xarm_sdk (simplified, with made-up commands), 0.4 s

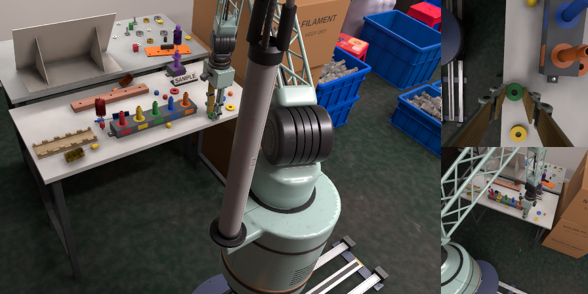R 674 -255 788, 0 0 -100, 100 -9 0, 41. Base. Camera -435 635 1858, 56 -49 -67, -57 -81 11
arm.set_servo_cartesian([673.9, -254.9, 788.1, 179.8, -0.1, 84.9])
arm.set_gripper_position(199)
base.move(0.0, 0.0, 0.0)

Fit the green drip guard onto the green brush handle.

arm.set_servo_cartesian([673.9, -254.9, 797.1, 179.8, -0.1, 84.9])
arm.set_gripper_position(172)
base.move(0.1, -0.1, 0.0)
